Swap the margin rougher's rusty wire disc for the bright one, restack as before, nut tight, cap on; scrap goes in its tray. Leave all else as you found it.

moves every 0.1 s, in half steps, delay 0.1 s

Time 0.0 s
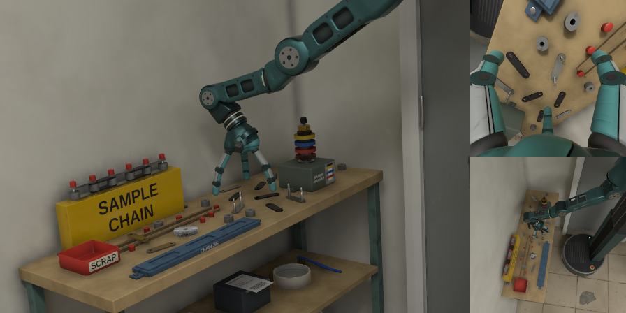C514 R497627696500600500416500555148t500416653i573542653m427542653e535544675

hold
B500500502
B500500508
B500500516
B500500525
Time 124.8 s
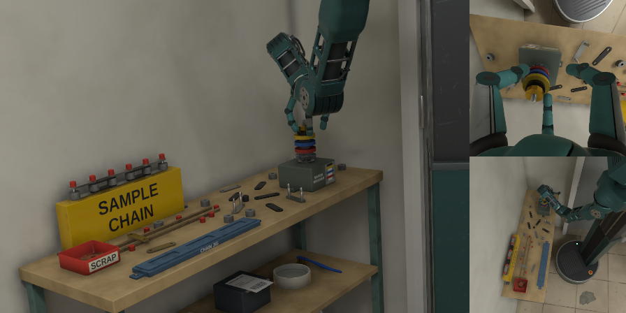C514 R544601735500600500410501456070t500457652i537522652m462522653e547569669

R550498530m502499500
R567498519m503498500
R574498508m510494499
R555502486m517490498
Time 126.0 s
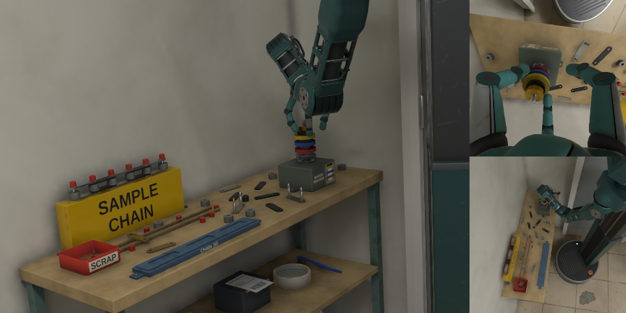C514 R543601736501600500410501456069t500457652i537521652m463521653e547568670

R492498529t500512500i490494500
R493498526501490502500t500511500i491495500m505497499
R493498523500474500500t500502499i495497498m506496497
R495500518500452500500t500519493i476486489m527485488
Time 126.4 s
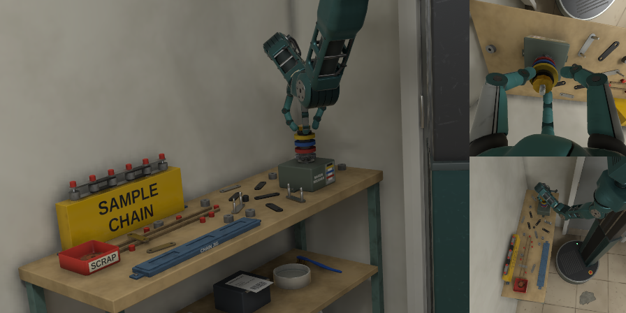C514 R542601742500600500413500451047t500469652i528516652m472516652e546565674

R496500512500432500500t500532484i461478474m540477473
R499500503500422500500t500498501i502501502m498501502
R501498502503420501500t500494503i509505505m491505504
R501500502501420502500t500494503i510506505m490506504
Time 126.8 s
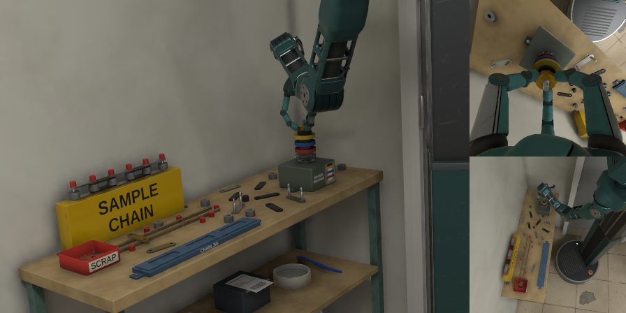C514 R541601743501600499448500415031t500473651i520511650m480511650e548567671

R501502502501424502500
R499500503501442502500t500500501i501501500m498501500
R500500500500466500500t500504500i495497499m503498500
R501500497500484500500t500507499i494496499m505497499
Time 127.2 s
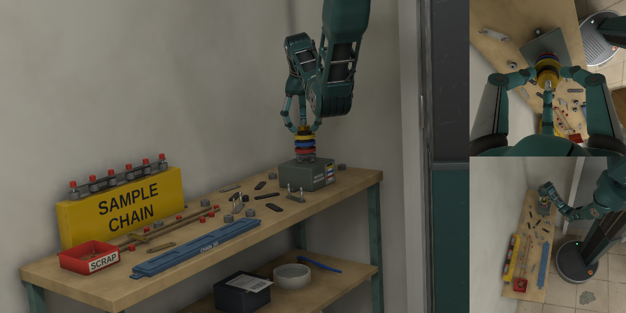C514 R541601744500600500494500400046t500470653i527516653m473516653e552570667

Rt500507500m505497500
Rt500506500i495497500m505497500
Rt500500499i496497500m504498500
Rt500499499i499500500m505497500
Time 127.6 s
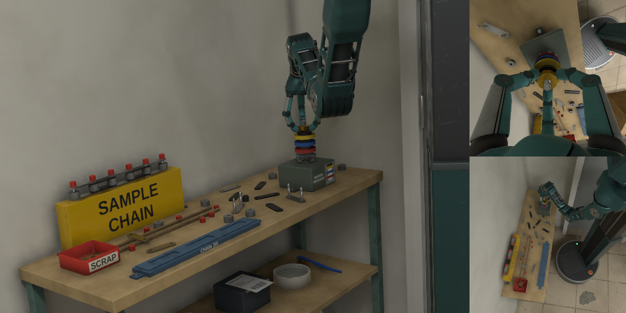C514 R541601744500600500498500400032t500476653i521512653m479512653e553570667

Rt500502499i499499499m501500499
Rt500520492i478487488m521488488
Rt500533483i463479473m535480474
Rt500534480i462478470m537479471
hold
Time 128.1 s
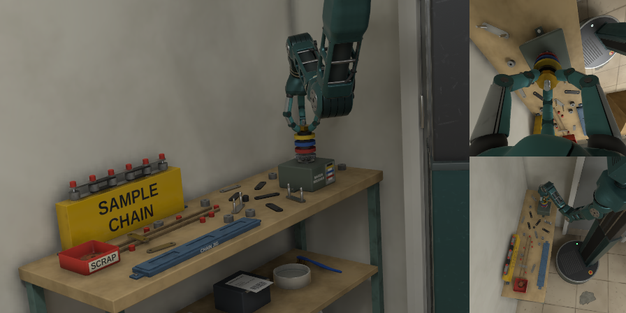C514 R541601743500600500498500400027t500477652i518511652m482510651e553571667

hold
R500498500500502500500t500537476i460476464m539477466
R500498500500514500500t500540472i457474458m542475460
R500498500500532500500t500543468i454473452m545474454
R500498500500560500500i454473452
R500498500500586500500
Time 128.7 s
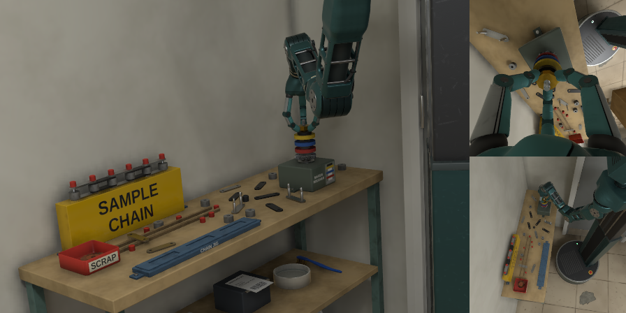C514 R541602744500600500486500401026t500477652i518510652m482510651e552570667

R500498500500598500500
R500498500500600500500
R502498499500600500500
R502498499498596501500
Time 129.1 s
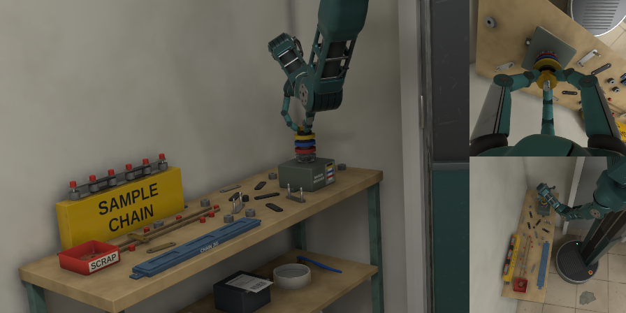C514 R541602744500600500427500432026t500477652i518510651m482510651e547566672

R502498499500574500500
R503498498500548500500i455473453m544473454
R503498498500524500500
R503498498498510501500i455473453m544473454
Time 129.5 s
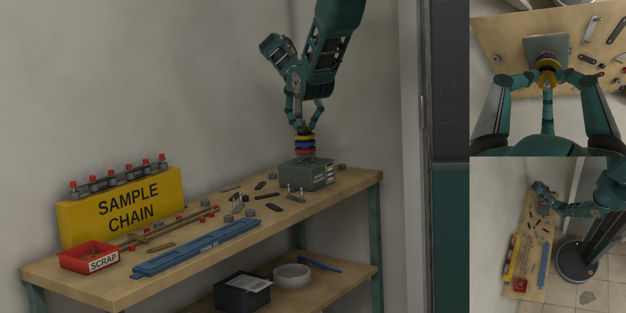C514 R541602744500600501402500479026t500477652i518510651m482510651e544560679

Ri455472453m544473454
Ri455472453m544473454
Ri455472453m544473454
Ri455472453m544473454
Rt500535479i462476468m537477469
Rt500513494i485490492m515491492
R502498496t500499500i500500501m500500501
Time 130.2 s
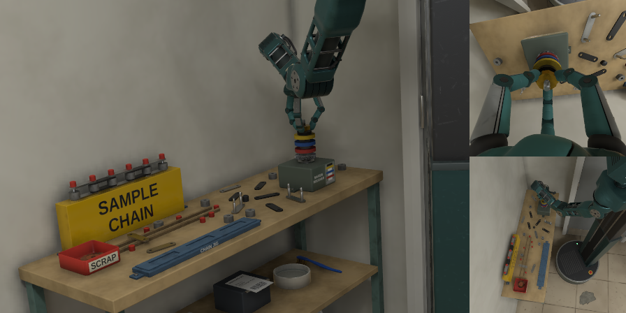C514 R541602744500600500402500481027t500477652i518510652m482510651e544560680

Rt500499500i501500500m499500500
Rt500499500i501501500m500500499
Rt500499499i502501499m500500499
Rt500496499i505503499m497502499
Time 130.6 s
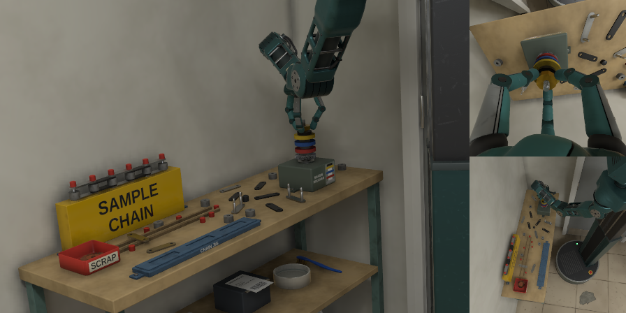C514 R541601744500600500401500483033t500474652i520511652m478512652e544560680

Rt500495500i505503500m496502499
Rt500497501m496502500
Rt500500501i502501501
hold
Ri501501500
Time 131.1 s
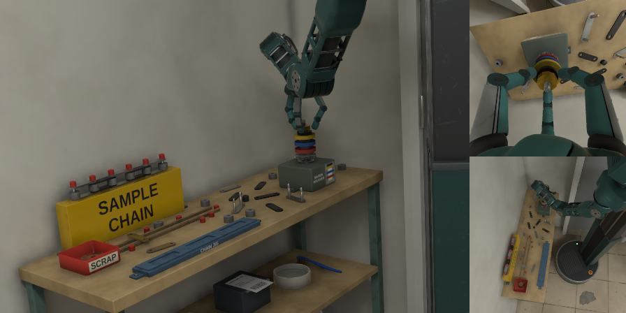C514 R541601744500600500401500483042t500470653i525514652m474515652e544560680

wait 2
R500500500500498500500
R500498500500488500500
R500498500500476500500
R500500500500454500500
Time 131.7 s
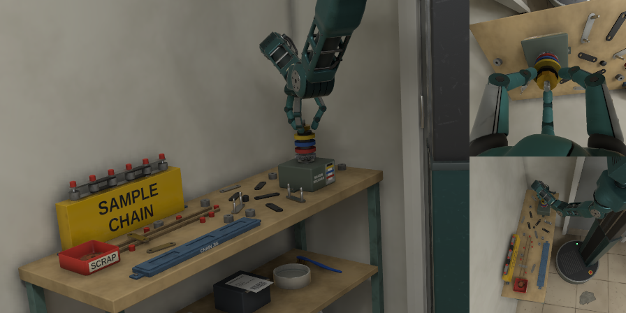C514 R541601744500600500402500479043t500470653i526515652m474515652e544560679

R499502498500432500500
R501500497502424499500
R502498499502426499500
R503498501500444500500
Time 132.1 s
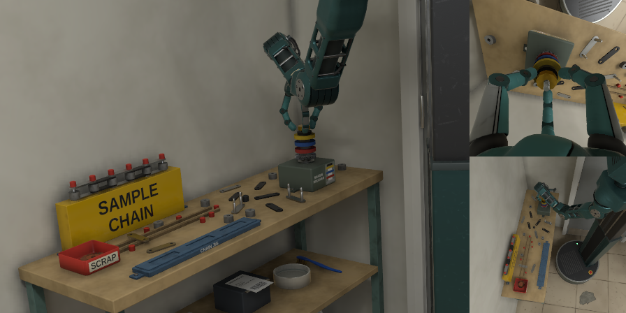C514 R541601744500600500421500439043t500470653i526515652m474515652e546565673

R501500502500466500500t500503499i498499500m502499500
R500502500500484500500t500506499i496498500m504498500
Rt500505500
Rt500504500i496498500m504498500
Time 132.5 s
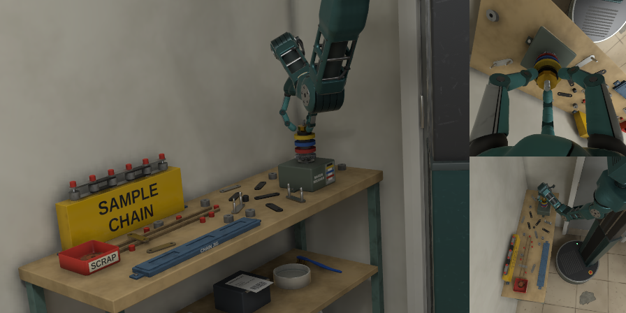C514 R541601744500600500443500418037t500475652i523514652m476514652e548568670

Rt500499500i496498500m504498500
Ri496498500
Ri496498500m499500500
Rt500507497i492495496m509495496
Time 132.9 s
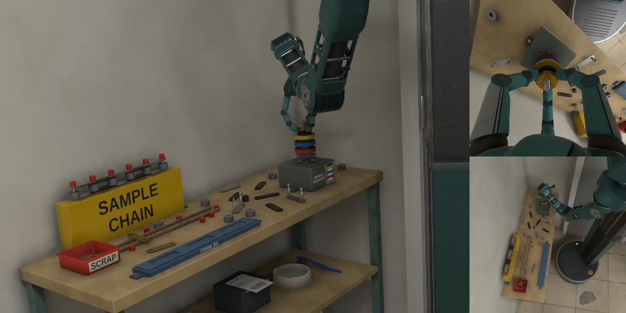C514 R541601744500600500443500418033t500474652i520511653m478512653e548568670

Rt500522490i475486484m526485484
Rt500529485i467481475m535480476
Rt500532482i464479470m537479471
Rt500535478i461477465m540477466
Rt500539474i458476459m543475460
Rt500541470i456474453m545474454
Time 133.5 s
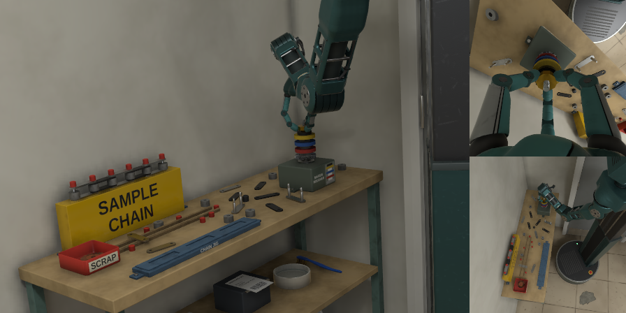C514 R541602743500600500443500418026t500477651i517510651m481511651e548568670

Ri456474454m545474455
Rt500541471
R500496500500504500500
R501496502500512500500
R501496502500526500500
R500496500501550502500
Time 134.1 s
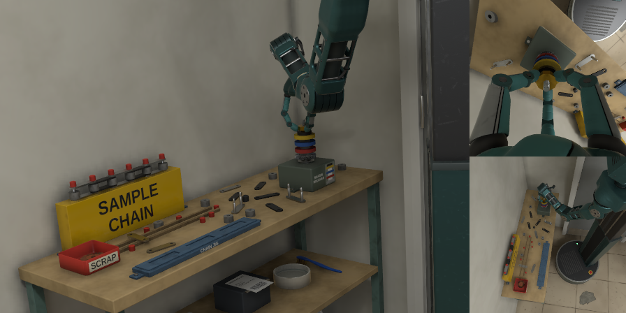C514 R541602744500600500436500423027t500477651i517510651m481511651e548567671

R500498500501570502500
R502498499500580500500
R498498494497578499500
R497498492499562498500t500537473i452472453m544475456
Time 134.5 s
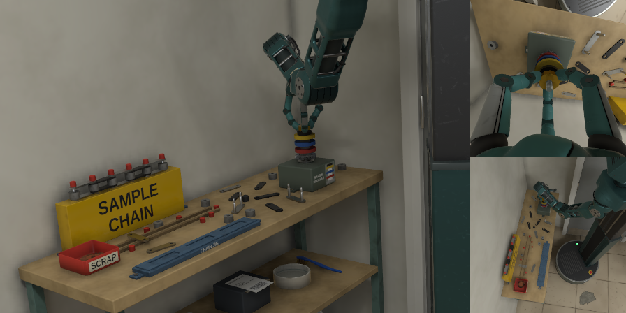C514 R542602745500600500409500459026t500480650i521512651m483510651e545563676

R497498492500540500500
R497498492500522500500
hold
Rt500536474i452472452m544476456
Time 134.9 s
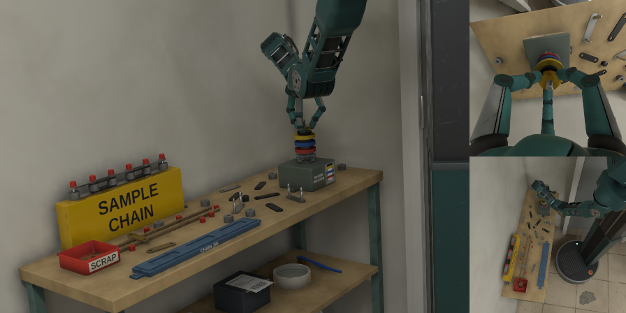C514 R542602745500600500402500480026t500480650i521512652m483510651e544560680

Rm544476456
Rm545477456
Rm545477456
Rt500529482i459476467m537481470
Rt500511496i483490493m515493493
Rt500499500i500500501m500500501
Rm499500500
Rt500499499i501500499m499500499
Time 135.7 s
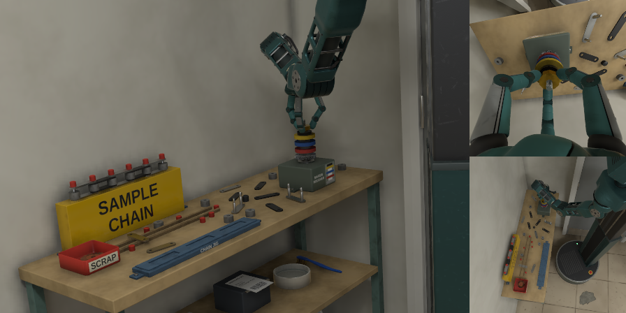C514 R542601744500600500402500481030t500477651i522513653m481511652e544560680

Rt500500499i501501499m499500499
Rt500497499i504502499m496502499
Rt500494500i504502500m495503500
Rt500493502m495503501
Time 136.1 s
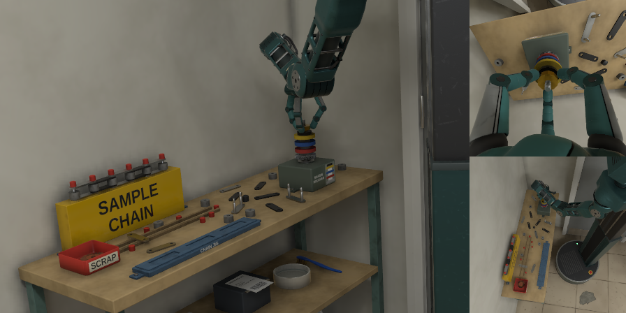C514 R541601744500600500402500483037t500474650i524514652m478513651e544560680

Rt500496501
R499498498t500499501
R500486500500492500500
R500470500500482500500t500501500i498499500m502499500
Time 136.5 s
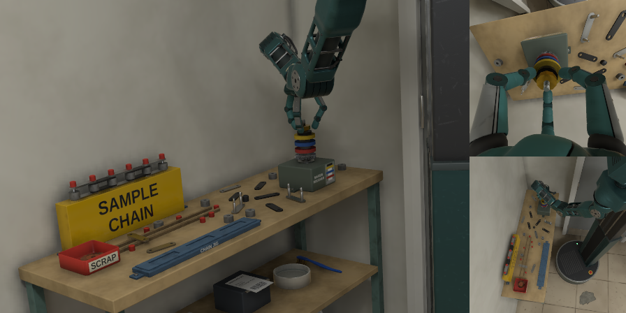C514 R541601743500600500402500482044t500469652i526515652m474515652e544560680

R500456500500476500500t500504500i496498500m504498500
R499452498500472500500
R487462491500474500500t500504500i496498500m504498500
R472478482500478500500t500504500i497498500m503498500
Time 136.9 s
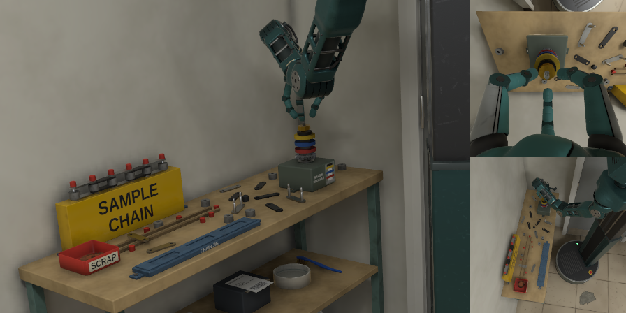C514 R540591743500600500407500462036t500473652i522513652m477513652e543560679

R449504468500478500500t500504499i495497498m505497498
R430528457500474500500t500518493i478487488m522487488
R419546452500472500500t500502499i497498499m503498499
R415556448500470500500t500512495i486492492m514492492
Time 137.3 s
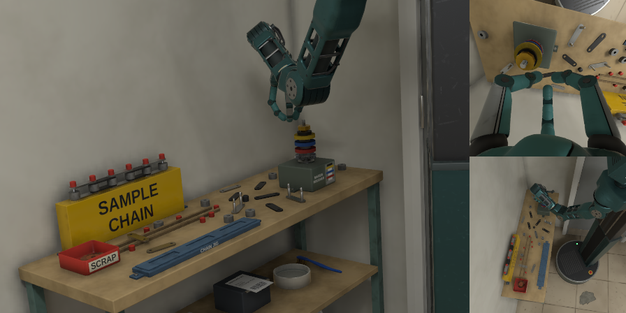C514 R529594736500600500415500448008t500485648i509505647m490506647e540563674

R416562449500460500500t500492504i512507506m489507506
R418566450500450500500
R422572452498446501500i512507506
R429574455498446501500
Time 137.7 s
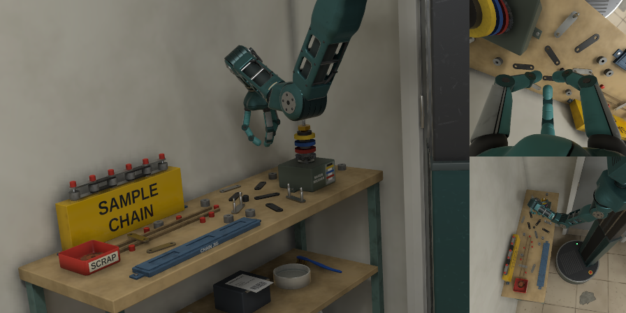C514 R508610724501600500440500420027t500478652i519511652m482511652e536570659

R438578462501448502500
R449580468501452502500
R465570479501460502500
R481558488501468502500
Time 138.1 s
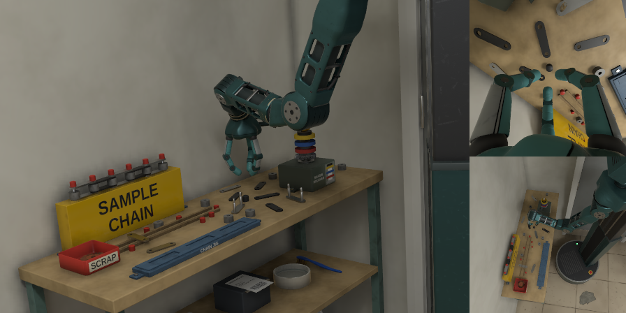C514 R497627717501600500472500404029t500477652i520512652m480511652e536574652

R492542495499480503500
R497526499499490503500
R500510500
hold
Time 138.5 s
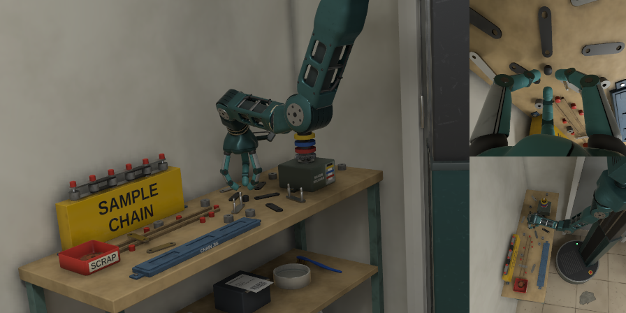C514 R496633716500600500482500402029t500477652i520512652m480511652e538574651

R500500500
hold
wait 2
R500512500
R502524499
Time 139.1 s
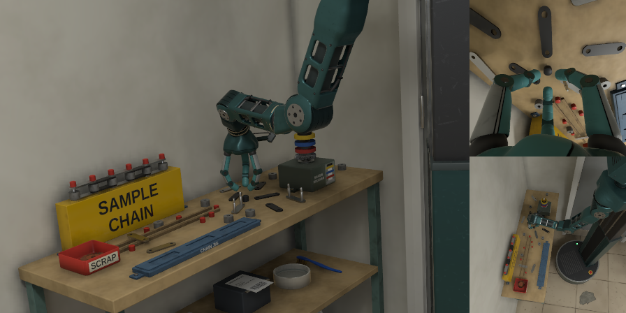C514 R496633716500600500482500402029t500477652i520512652m480511652e538574651

R502532499
R502532499
R500524500
R500516500502500499500
